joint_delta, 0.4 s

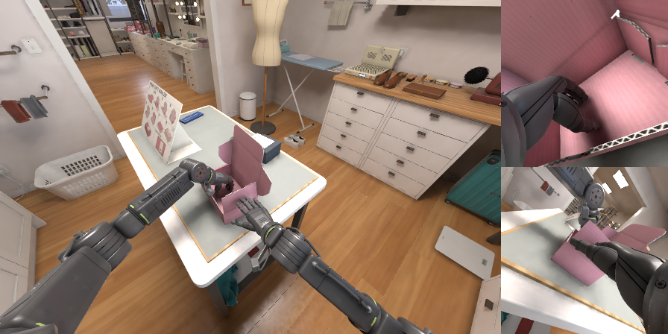R joints 10 24 -46 125 -3 -57 30, 439 2 876, 37 21 -91, 78 46 43, 36, tips 63 66 77, 21 111 92, 4 120 94, -14 116 88, -32 99 76. L joints 49 26 -53 72 61 -57 -17, 609 105 824, -1 1 -100, -68 74 2, 41, tips 13 -12 105, 17 -66 105, 3 -66 105, -11 -67 102, -23 -68 92. Torso joints 727. Base. Head 0 43. Camera 134 0 1403, 74 0 -68, 0 -100 0

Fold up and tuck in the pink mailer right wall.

R502499500499502498499544t455425527i497478513m500468512r503477513l508489509 L500497497491499498498501t500499500i499501500m500498501r500500500l500501500 B500500500
